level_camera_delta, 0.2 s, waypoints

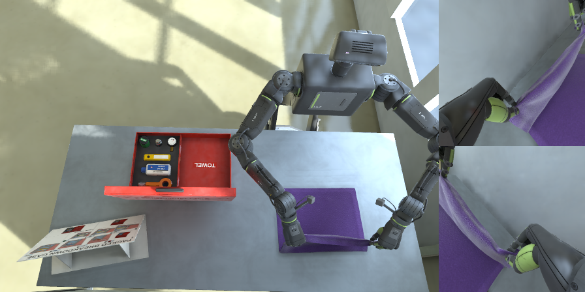R 336 1303 146, 12 99 -10, 33 -14 -93, 0, tips 14 36 123, 17 51 125, 6 45 63, -10 43 56, -22 42 51. L 654 1303 137, -12 99 -9, 39 13 91, 0, tips 15 -38 125, 16 -54 126, 7 -45 63, -10 -43 56, -22 -42 51. Base. Camera 2278, 2 92 40, 100 -2 0

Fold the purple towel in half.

R500509493498502500501t505531485i507465479m500500500r500499500l500500500 L500509493499498499500t505462480i508536479m500500500r500500500l501501501 B500500500
